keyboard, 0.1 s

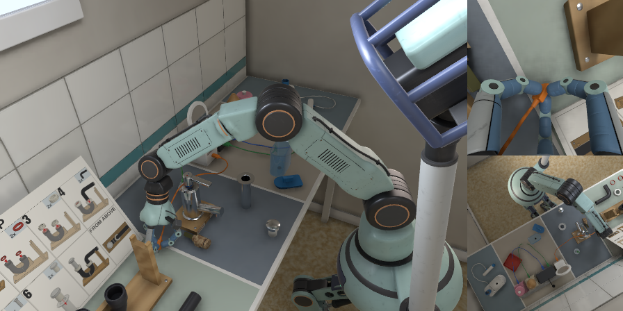R -240 838 653, -9 95 -31, -97 -16 -21, 10, tips 0 -14 132, 10 6 131, -12 7 132. Base. Camera 855, -2 62 78, 100 3 0

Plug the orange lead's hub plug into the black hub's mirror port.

> e1 x10 thumb 0 -2 0 index 1 1 1 middle -1 1 0
